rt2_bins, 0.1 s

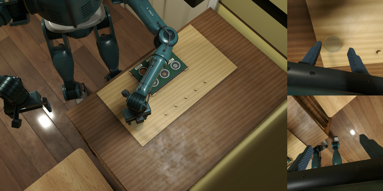R 510 -219 1095, 0 0 -100, 0 -100 0, 110. L 559 156 862, 0 0 -100, -8 100 0, 62. Base. Camera 981 52 2141, -38 12 -92, 27 96 1

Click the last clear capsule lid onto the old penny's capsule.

0 128 128 128 128 128 128 0 130 127 125 129 129 129 112 128 128 128
